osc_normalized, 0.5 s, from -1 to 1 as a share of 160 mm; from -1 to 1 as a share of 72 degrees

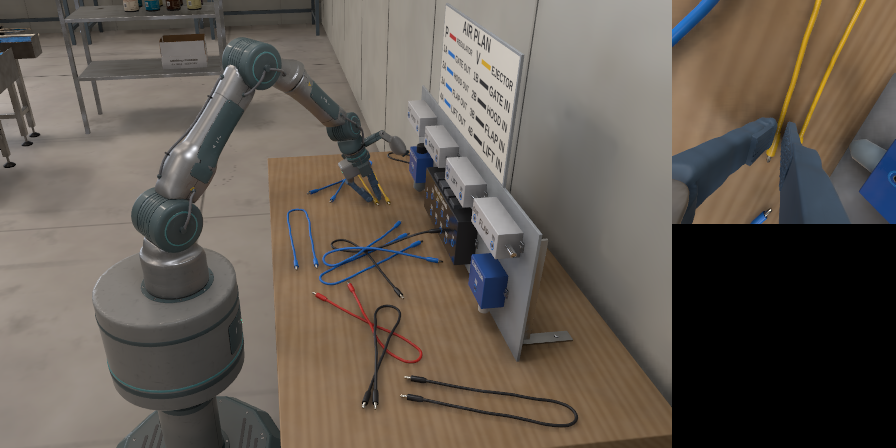R 540 412 816, 38 9 -92, 89 22 39, 11. Base. Camera 414 -1222 1663, 0 87 -50, 100 -1 -1

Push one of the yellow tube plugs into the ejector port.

[-0.004, -0.005, -0.074, 0.004, -0.004, -0.007, 0.76, 0.000, 0.000, 0.000]
